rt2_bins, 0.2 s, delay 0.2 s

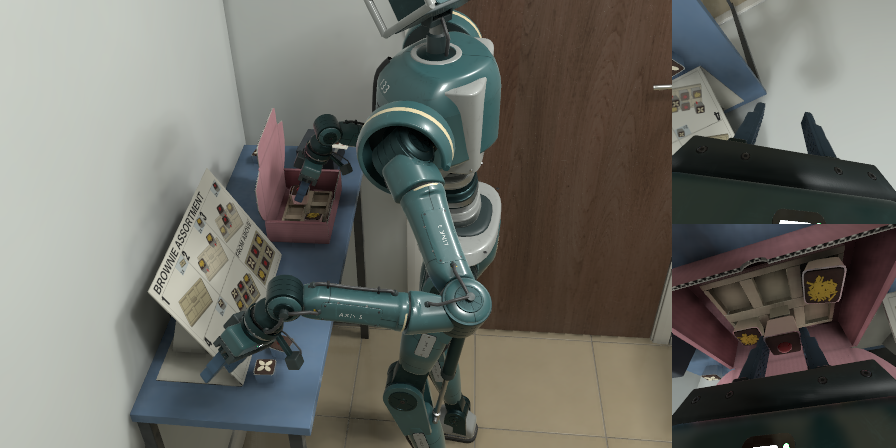R 401 -128 79, 40 5 -92, -13 99 0, 42. L 306 603 228, 61 20 -77, 30 84 45, 52. Base. Camera -205 1414 1273, 25 -74 -62, -96 -27 -6

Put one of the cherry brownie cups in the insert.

0 129 128 128 128 128 128 165 128 128 128 128 128 128 135 128 128 128
